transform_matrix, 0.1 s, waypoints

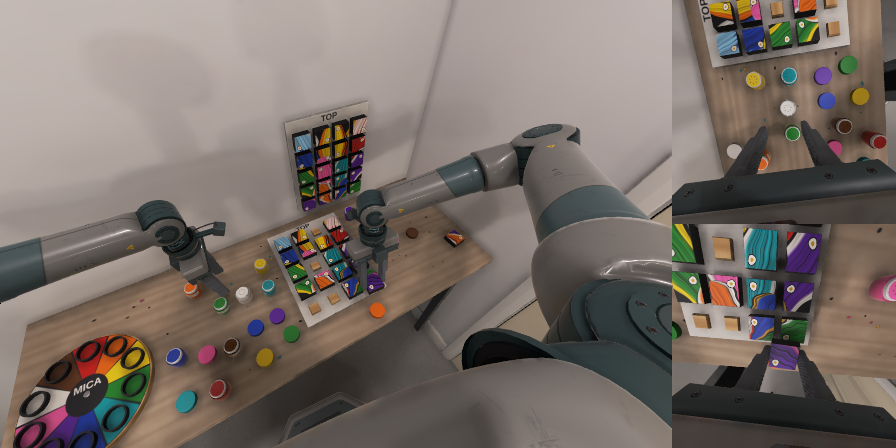R 418 -269 897, -21 -1 -98, 4 -100 0, 49. L 558 128 944, 1 -10 -99, -100 -10 0, 62. Base. Camera 127 -31 1585, 59 -25 -77, -39 -92 0
right matrix: 0.978 0.037 -0.206 0.418 0.036 -0.999 -0.012 -0.269 -0.206 0.004 -0.978 0.897; gripper: 0.049
left matrix: 0.095 -0.995 0.012 0.558 -0.990 -0.096 -0.100 0.128 0.101 -0.003 -0.995 0.944; gripper: 0.062
base: 0.000 0.000 0.000

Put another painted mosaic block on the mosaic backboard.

right matrix: 0.977 0.063 -0.204 0.425 0.063 -0.998 -0.009 -0.187 -0.204 -0.004 -0.979 0.897; gripper: 0.039
left matrix: 0.096 -0.995 0.012 0.558 -0.989 -0.097 -0.113 0.128 0.114 -0.001 -0.994 0.944
